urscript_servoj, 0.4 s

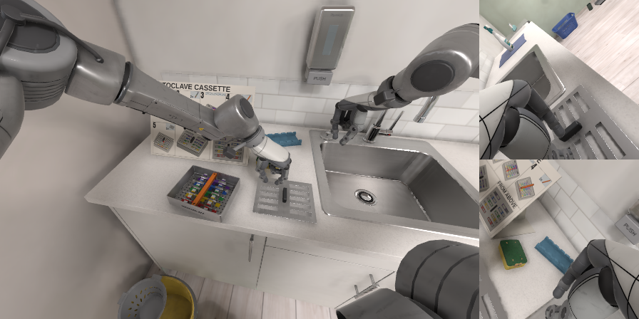R joints 126 119 -112 122 -89 65 -152, 449 -422 210, 0 0 -100, 100 0 0, 3, tips 16 37 134, 17 65 135, 7 47 80, -11 44 71. L joints 117 17 -117 89 -2 31 88, 458 -234 87, 8 -5 -100, 52 85 0, 7, tips 16 -33 134, 17 -68 135, 7 -45 78, -11 -44 71. Torso joints 694. Base. Head -18 41. Camera 135 -29 492, 72 -23 -65, -30 -95 0
servoj([2.1997, 2.0800, -1.9583, 2.1351, -1.5584, 1.1272, -2.6599]) # right
rq_move(247) # right
set_thumb([0.016, 0.037, 0.134]) # right
set_index([0.017, 0.065, 0.135]) # right
set_middle([0.007, 0.047, 0.080]) # right
set_ring([-0.011, 0.044, 0.071]) # right
servoj([2.0503, 0.2970, -2.0419, 1.5501, -0.0323, 0.5356, 1.5410]) # left
rq_move(237) # left
set_thumb([0.016, -0.033, 0.134]) # left
set_index([0.017, -0.068, 0.135]) # left
set_middle([0.007, -0.045, 0.078]) # left
set_ring([-0.011, -0.044, 0.071]) # left
set_torso([0.694])
set_base([0.000, 0.000, 0.0000])
set_head([-0.3089, 0.7096])

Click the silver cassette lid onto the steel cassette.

servoj([2.2004, 2.0780, -1.9578, 2.1370, -1.5587, 1.1272, -2.6558]) # right
rq_move(249) # right
set_middle([0.007, 0.046, 0.079]) # right
set_ring([-0.011, 0.044, 0.070]) # right
servoj([2.0432, 0.1436, -2.0604, 1.4088, 0.0369, 0.5923, 1.6105]) # left
rq_move(236) # left
set_middle([0.007, -0.046, 0.080]) # left
set_base([0.000, 0.000, -0.0005])
set_head([-0.3075, 0.7094])
